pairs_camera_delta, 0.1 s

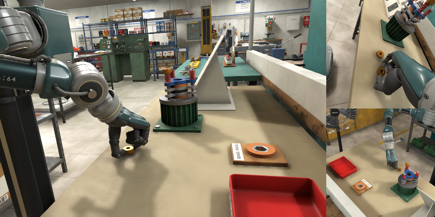R -83 114 585, 5 96 27, 61 -25 75, 12, tips 17 28 106, 18 65 107, 7 45 63, -10 43 56, -22 42 51. Base. Camera 264, -7 -96 -28

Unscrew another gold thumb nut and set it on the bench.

position x=-1 y=+1 z=+1 rotation rx=+0.1 ry=+0.8 rz=+0.2 grip=+2 thumb thumb_x=+0 thumb_y=-2 thumb_z=+0 index index_x=+0 index_y=+2 index_z=+0 middle middle_x=+0 middle_y=+0 middle_z=+0 ring ring_x=+0 ring_y=+0 ring_z=+0 little little_x=+1 little_y=-1 little_z=+0 | base forward=+0 left=+0 turn_left=+0.0
